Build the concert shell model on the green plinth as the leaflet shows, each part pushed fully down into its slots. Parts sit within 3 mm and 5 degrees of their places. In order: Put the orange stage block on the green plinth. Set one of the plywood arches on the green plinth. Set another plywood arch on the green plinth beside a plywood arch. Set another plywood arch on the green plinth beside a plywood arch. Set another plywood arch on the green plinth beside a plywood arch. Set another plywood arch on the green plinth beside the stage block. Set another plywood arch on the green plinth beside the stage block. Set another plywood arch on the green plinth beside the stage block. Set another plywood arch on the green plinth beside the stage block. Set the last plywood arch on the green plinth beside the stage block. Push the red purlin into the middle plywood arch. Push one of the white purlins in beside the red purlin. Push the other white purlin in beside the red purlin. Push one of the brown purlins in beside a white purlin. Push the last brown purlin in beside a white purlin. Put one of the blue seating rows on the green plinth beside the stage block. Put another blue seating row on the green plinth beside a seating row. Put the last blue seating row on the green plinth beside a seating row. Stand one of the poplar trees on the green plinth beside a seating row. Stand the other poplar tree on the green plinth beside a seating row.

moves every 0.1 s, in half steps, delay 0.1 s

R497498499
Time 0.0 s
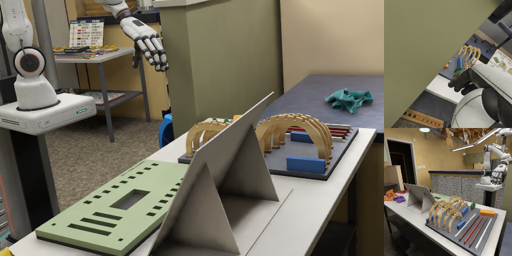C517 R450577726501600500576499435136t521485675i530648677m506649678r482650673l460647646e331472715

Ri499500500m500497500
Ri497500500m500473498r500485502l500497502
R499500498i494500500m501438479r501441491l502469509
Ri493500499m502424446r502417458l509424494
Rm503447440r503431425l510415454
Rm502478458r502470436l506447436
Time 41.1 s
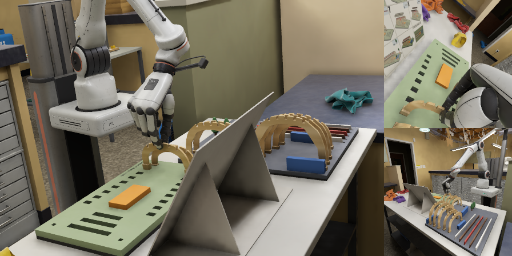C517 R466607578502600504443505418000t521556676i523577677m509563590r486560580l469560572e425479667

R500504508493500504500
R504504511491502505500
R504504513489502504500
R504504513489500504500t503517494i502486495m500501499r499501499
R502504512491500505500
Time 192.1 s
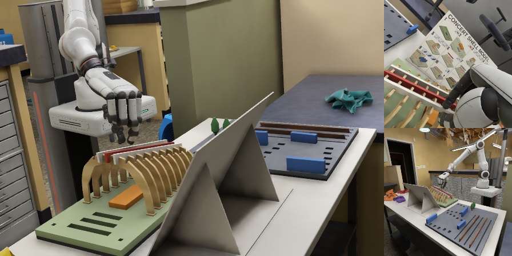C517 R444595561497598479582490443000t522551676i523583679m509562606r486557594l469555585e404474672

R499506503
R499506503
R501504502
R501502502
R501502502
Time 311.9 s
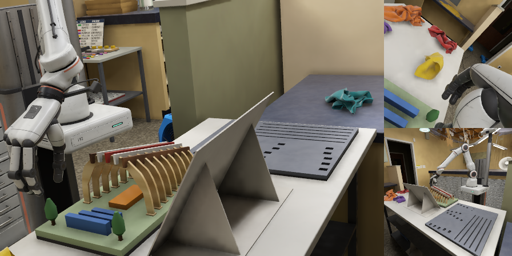C517 R401599520499600497450497413063t521525677i534609678m509609678r486557594l470556584e388475636

R484434574t500494500
R484440576
R483444572
R486458555
R491470537
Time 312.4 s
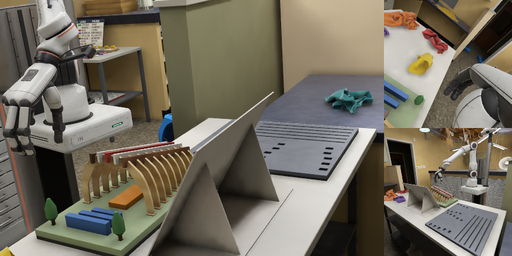C517 R397582539499600496450496414080t521516677i534616678m509617678r486557594l470556584e380472661

R497486518
hold
hold
hold
hold
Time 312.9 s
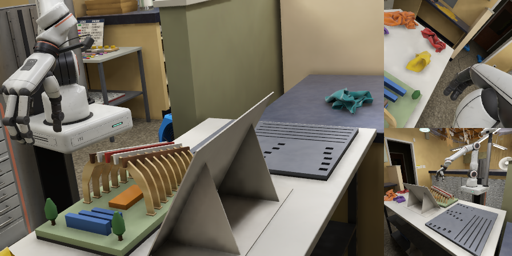C517 R396580542499600497450497413080t521516677i534616678m509617678r486557594l470556584e379472664

hold
hold
hold
hold
hold
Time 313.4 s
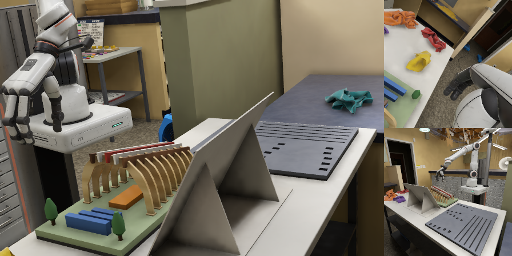C517 R396580542499600498450497413080t521516677i534616678m509617678r486557594l470556584e379472664

hold
hold
hold
hold
hold
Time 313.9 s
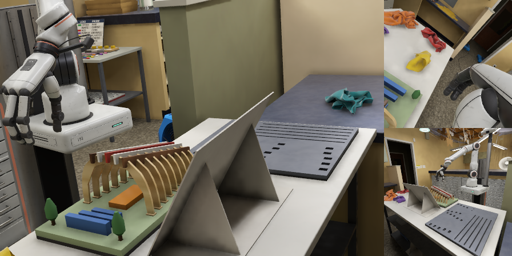C517 R396580542499600498450497413080t521516677i534616678m509617678r486557594l470556584e379472664

done
